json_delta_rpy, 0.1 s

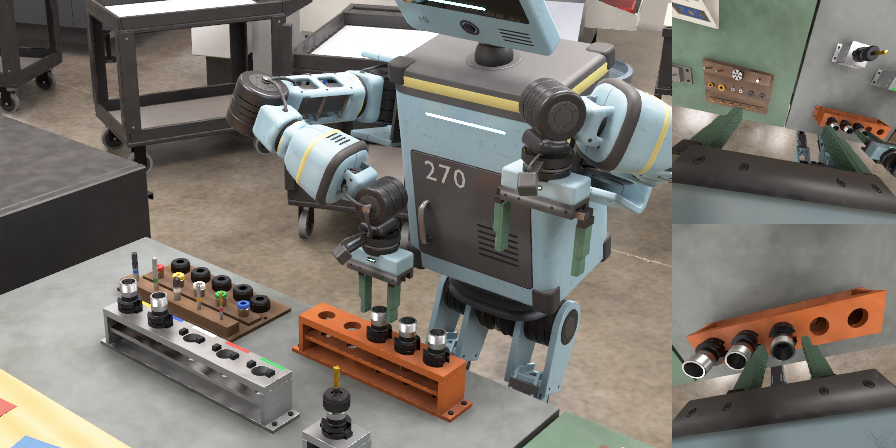R 344 -8 139, -1 0 -100, 0 -100 0, 48. L 457 357 401, 0 0 -100, 0 -100 0, 110. Base. Camera 1644 998 1021, -70 -59 -40, -65 76 0

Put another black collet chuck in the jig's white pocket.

{"right": {"position": {"x": 0.4, "y": 0.3, "z": -0.5}}}
